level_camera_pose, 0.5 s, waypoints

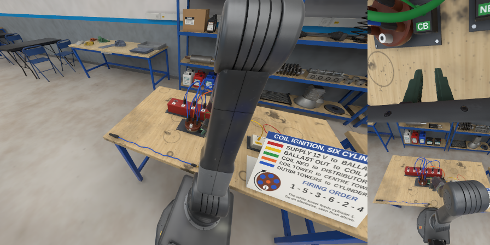R 126 565 479, -28 90 33, 86 39 -32, 19. Base. Head 22 44. Camera 658, 0 70 72, 100 0 0
R531641370472590533586539468019 B500500500 E500500

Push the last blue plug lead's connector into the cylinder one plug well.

R481642368456590509560536429019
